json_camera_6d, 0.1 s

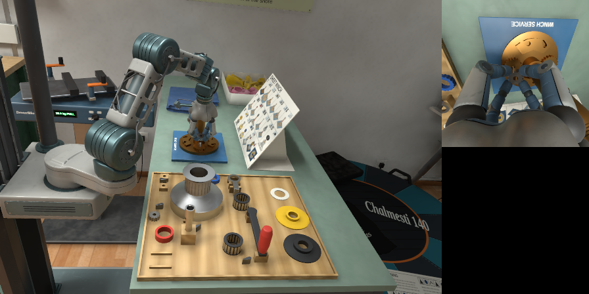R -79 -48 1304, -12 77 63, 65 -42 63, 27, tips 0 -23 157, 23 0 157, 0 24 157, -23 0 156. Base. Camera 1550, 10 -86 -50
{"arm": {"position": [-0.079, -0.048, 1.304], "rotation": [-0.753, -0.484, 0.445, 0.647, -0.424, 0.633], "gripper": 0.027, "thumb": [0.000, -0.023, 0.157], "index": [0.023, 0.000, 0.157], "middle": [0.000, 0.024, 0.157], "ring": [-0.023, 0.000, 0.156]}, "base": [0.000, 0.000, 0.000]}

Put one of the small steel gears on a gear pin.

{"arm": {"position": [-0.081, -0.038, 1.308], "rotation": [-0.753, -0.484, 0.445, 0.647, -0.424, 0.634], "gripper": 0.013, "thumb": [0.000, -0.012, 0.152], "index": [0.006, 0.000, 0.149], "middle": [0.000, 0.007, 0.149], "ring": [-0.007, 0.000, 0.149]}, "base": [0.000, 0.000, 0.000]}
